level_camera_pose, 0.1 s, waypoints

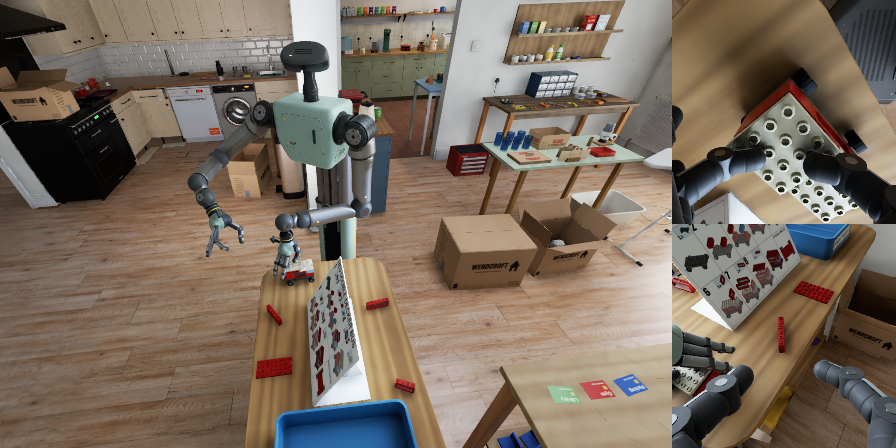R -440 809 934, 54 56 -63, -75 -1 -66, 47, tips 0 -33 144, 23 102 129, 0 31 146, -23 102 129. L -232 992 991, 1 100 -6, 56 4 83, 25, tips 0 23 128, 23 -82 143, 0 -20 132, -23 -86 142. Base. Camera 1883, -2 61 79, 100 3 0
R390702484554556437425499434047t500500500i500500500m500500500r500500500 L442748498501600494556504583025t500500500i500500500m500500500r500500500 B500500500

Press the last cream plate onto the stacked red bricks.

L442749498501600495556504583011t500496498i500499500m500505497r500495496
